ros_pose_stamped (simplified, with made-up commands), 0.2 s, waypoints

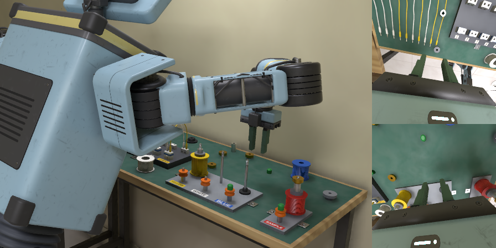R 526 -237 120, 0 0 -100, 8 -100 -1, 30. L 360 365 161, -1 0 -100, 0 -100 0, 39. Base. Camera -593 -968 605, 70 64 -30, 68 -73 3
right_pose: {position: {x: 0.5260, y: -0.2369, z: 0.1202}, orientation: {x: -0.999, y: -0.039, z: 0.001, w: 0.002}}
right_gripper: {position: 0.0296}
left_pose: {position: {x: 0.3600, y: 0.3645, z: 0.1609}, orientation: {x: -1.000, y: -0.001, z: 0.003, w: 0.002}}
left_gripper: {position: 0.0394}
base: {forward: 0.0000, left: 0.0000, turn_left: 0.000}

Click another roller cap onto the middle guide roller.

right_pose: {position: {x: 0.5727, y: -0.2291, z: 0.0981}, orientation: {x: -1.000, y: -0.025, z: 0.000, w: 0.001}}
left_pose: {position: {x: 0.3600, y: 0.3647, z: 0.1606}, orientation: {x: -1.000, y: 0.000, z: 0.002, w: 0.002}}
base: {forward: -0.0002, left: -0.0001, turn_left: 0.000}
